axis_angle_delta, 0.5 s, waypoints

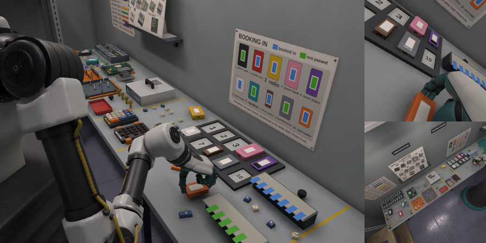R 304 -375 38, 0 0 -100, 66 -75 0, 62, tips 15 6 125, 24 83 126, 7 83 125, -9 40 61, -21 40 56. Base. Camera -349 -548 634, 83 28 -49, 33 -95 1

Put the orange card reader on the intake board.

position: 4.8 -4.2 5.5; rotation: 0.00 0.03 1.00 3.7; gripper: 4.7; thumb: 0.2 3.4 -0.6; index: -0.2 -1.7 -0.3; middle: 0.0 -1.7 -0.4; ring: 0.0 0.0 -0.4; little: 0.0 0.0 -0.3
base: 0.0 0.0 0.0
